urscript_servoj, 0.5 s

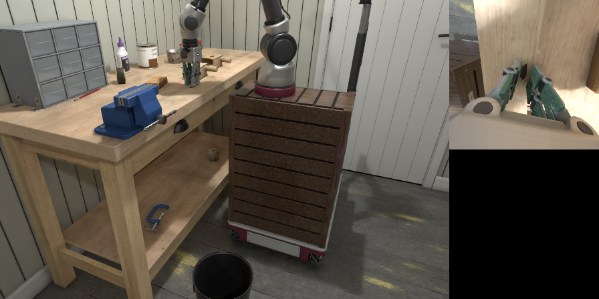R joints 56 12 137 0 31 -46, 403 -414 907, 0 0 -100, -17 -99 0, 22. Camera 1577 265 1277, -81 -36 -47, -41 91 0
servoj([0.9766, 0.2101, 2.3924, -0.0009, 0.5371, -0.8065])
rq_move(206)

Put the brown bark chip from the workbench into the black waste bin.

servoj([0.9781, 0.2545, 2.4009, -0.0002, 0.4866, -0.8025])
rq_move(228)
